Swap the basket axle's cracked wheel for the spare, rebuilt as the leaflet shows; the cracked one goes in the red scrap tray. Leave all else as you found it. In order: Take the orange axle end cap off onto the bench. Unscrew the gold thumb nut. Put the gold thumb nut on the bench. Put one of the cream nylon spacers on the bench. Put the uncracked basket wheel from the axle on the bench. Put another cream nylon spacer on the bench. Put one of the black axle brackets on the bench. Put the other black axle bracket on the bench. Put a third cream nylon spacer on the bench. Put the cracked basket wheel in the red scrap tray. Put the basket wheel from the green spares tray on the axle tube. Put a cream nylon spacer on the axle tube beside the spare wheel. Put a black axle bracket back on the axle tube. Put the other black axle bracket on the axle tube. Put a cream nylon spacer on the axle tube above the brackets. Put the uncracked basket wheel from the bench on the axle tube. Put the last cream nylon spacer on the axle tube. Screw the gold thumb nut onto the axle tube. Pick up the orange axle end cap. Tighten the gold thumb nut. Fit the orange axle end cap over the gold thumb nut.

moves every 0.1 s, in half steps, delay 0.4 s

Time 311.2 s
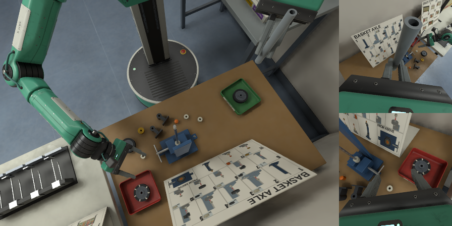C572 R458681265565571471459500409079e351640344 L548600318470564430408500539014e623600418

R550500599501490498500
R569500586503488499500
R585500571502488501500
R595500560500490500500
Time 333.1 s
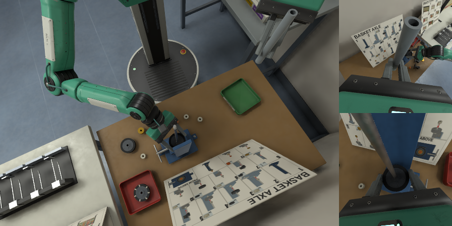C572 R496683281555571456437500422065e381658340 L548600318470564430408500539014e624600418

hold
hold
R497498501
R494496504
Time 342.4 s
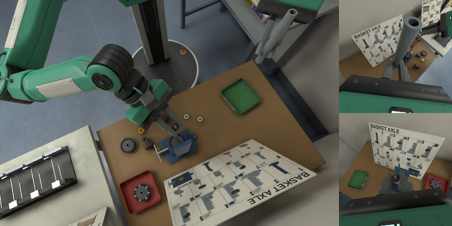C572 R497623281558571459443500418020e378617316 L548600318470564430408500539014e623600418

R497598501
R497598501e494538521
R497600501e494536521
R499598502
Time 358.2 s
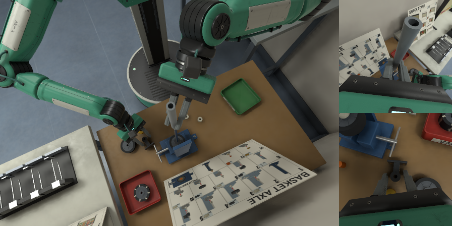C572 R460703287543584467438500421027e352632338 L494607279470564430408500539014e583600365

hold
hold
hold
R501474503 L501524503
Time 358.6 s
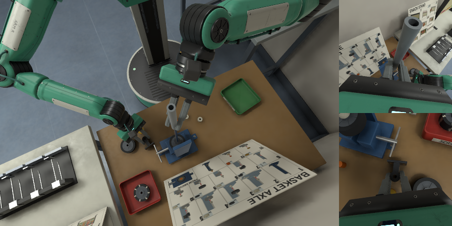C572 R460703287543584467438500421022e352632338 L494609279470564429408500539014e584602365

R501446503 L501552503
R502418501500502500500 L503578503
R502402501e490460488 L503592503
R504392501500504500500e493458485 L501600503
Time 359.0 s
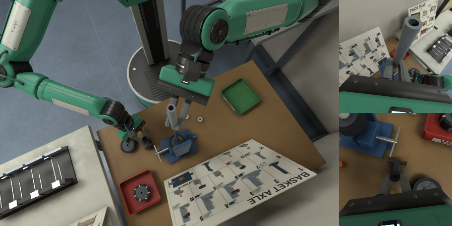C572 R460702287543584467438500421022e352632338 L494611279470565430408500539014e584603366

R506390502500506500500e495460483 L501600503
R508392503500506500500 L501598503
R506392500500506500500 L501598503
R506390500500506500500 L501600503e493552519
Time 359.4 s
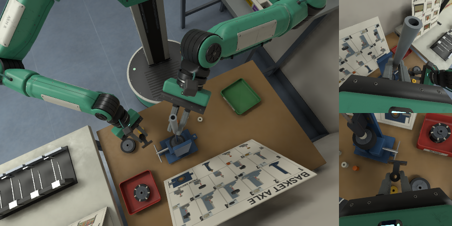C572 R460682287542584466437500423022e349624336 L494630279470564430408500539014e584614369

R506390500500506500500 L501598504e493548519
R506392500500506500500 L501588503e491546518
R506392500500506500500 L501576503e490540516
R506392502500506500500 L501552503e492526510
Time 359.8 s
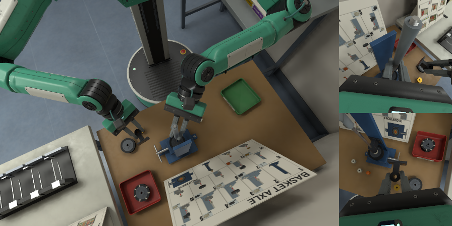C572 R461659287541584464433500426022e349617333 L494652279470564430408500539014e584626373

R508392503498506499500 L501530503e494514504
R508390501498506499500 L501510503e497506501
R512392502500506500500 L501500504500500500516e500502500
R529400508500506500500 Le498500499
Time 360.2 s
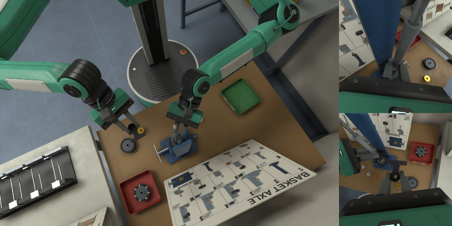C572 R462637287539584462430500428022e351609329 L494668280470564430408500539014e582634376

R551414516500506500500
R575444523500506500500
R590476528500506500500
R584496526
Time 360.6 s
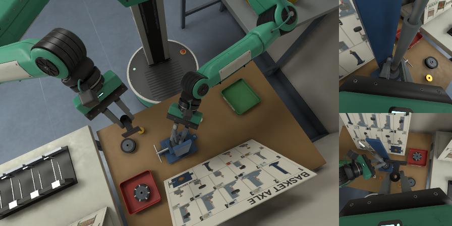C572 R465614287537584460427500432022e358601323 L494670280470564430408501539030e582635377

R561502520498502499500 L502498505
R531502513 L509496522
R510500508 L518494545503500499500
L531494568505502498500
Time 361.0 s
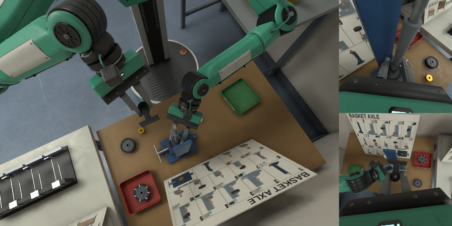C572 R481608292536584459425500434022e376597313 L494670280470565430408500539030e582635376

L541498583508504496500e558486540
L552516580513506494500
L560536570518508492506
L565554555523510489500
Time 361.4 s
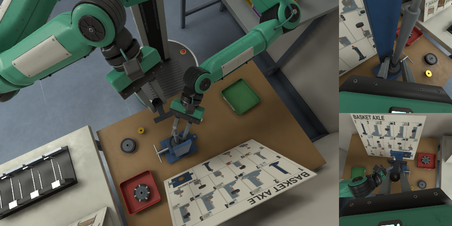C572 R485608293536584459424500435022e380598312 L497669288470566431408500540030e587635381

L566566541524510487500
L558578529521510488500
L544584524516508491500e511502517
L526574516510504495500e501510509
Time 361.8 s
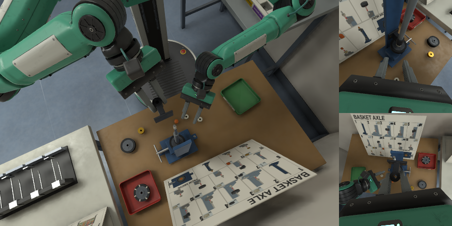C572 R486608293536584459424500435022e380598312 L509676303471575441411500545036e599631390

L512554508e494514504
L503530503
hold
hold
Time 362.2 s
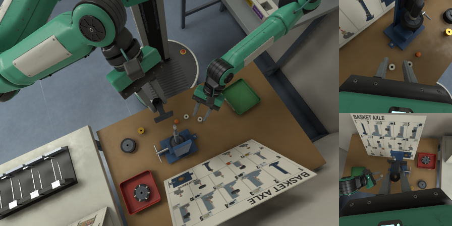C572 R486608293536584459424500435022e380598312 L519693308473584452413500550036e602632394

hold
hold
hold
hold
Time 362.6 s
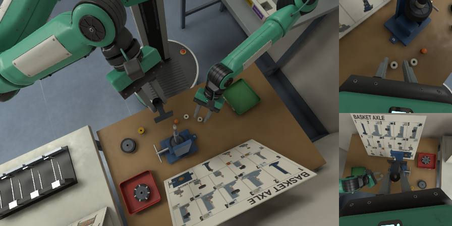C572 R486608293536584459424500435022e380598312 L519697308473584453413500549036e601633395

L497498501
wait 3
R510500489 L502508501
R524502475 L502520501
R532502463 L499528502
R534502459 L499528502
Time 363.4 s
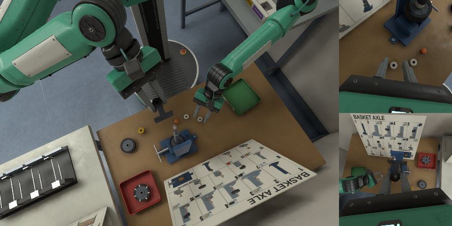C572 R486608293536584459424500435022e380598312 L519697308473584453413500549036e601633395

R532502463500502500500 L499526502
R528502470 L499522502
R517504483 L499512502
R504508495 L499502502500500500474
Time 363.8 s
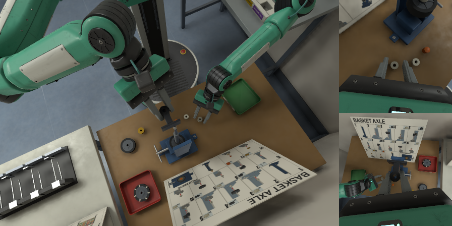C572 R492609286536584459424500435022e386598310 L519702308473584453413500550036e600636395

R499510504 L499498502
R499508504
R499508502e496498501
R499508502e496496501
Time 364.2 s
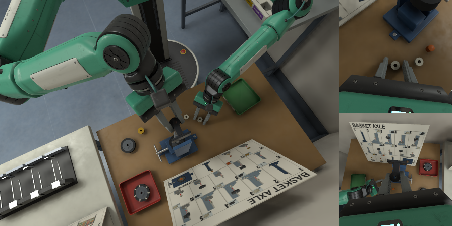C572 R496610281535584459424500435022e390598309 L519705308473584453413500550024e599637396

Re500502500
hold
hold
R499498502
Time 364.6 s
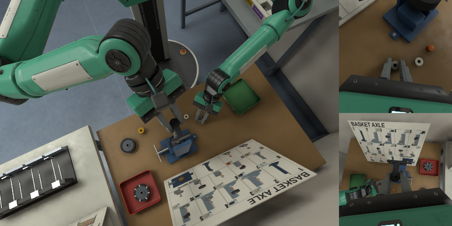C572 R496613281535584459424500435022e389598310 L519705308473584453413500550020e599637396

hold
hold
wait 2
R497498503
hold
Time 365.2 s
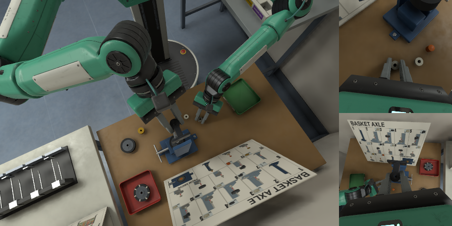C572 R496613281535584459424500435022e389599310 L519705308473584453413500550020e599637396

R499498502
hold
R499512502 L499484502
R499538504502500501500 L499460502
R499558504 L499430502e512464490
R499566502501500503500 L497406501e516452485
R499568502 L496392499
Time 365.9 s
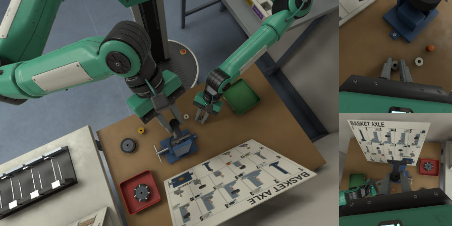C572 R495613281535584459424500435022e388599310 L519705308473584453413500550020e600637396

R499564504498500499500 L497388497
R499550504 L495386496500498500500
R499534502 L492388497
R499516502498498499500 L492390497501498498500e504444476
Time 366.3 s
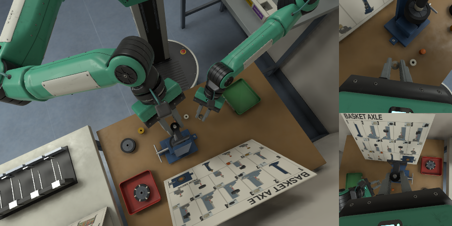C572 R495626281534585460424500435022e387606311 L519689308473584452413500549020e603628394

R499504502 L495388496501498498500e502442475
R499500504500500500517 L493386495500496500500e500444477
L493388495e497446478
L493388495500498500500e494444476
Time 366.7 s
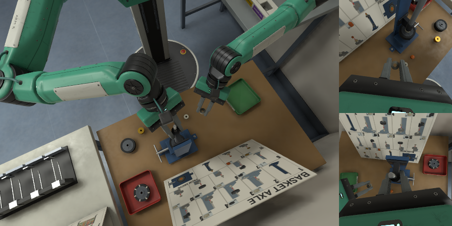C572 R495636281535584459424500435022e385610312 L518666307474584452412500548020e605618390

L494388498e493446478
L493388495500498500500e489444477
L488390492500496500500e482444472
R492496512 L476400479e467446461
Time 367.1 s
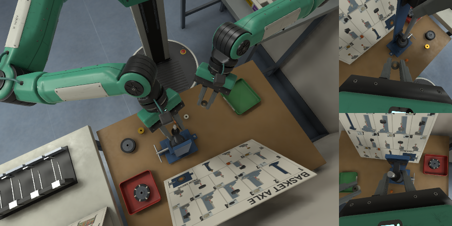C572 R495636282535584459424500435039e385610312 L517642305475584452411500546020e604605385

R474496531498496499500 L457416459500498500500e451450448
R453494555498494499500 L440444442500498500500
R435492574500492500500 L426476433
R424506577502488501500 L427498436498498499500
